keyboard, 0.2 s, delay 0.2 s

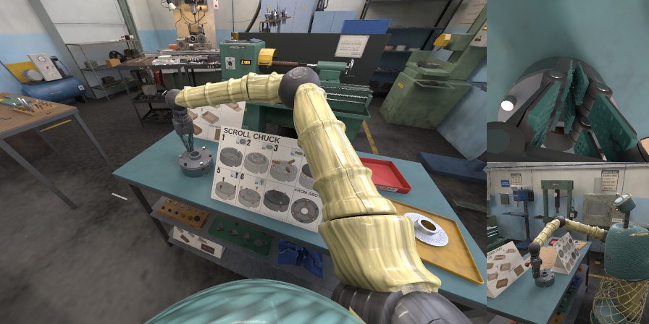R -275 468 680, 0 100 0, 89 0 46, 5. Base. Head -20 40. Camera 555, 0 64 77, 100 0 0

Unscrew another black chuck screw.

> e17 z14
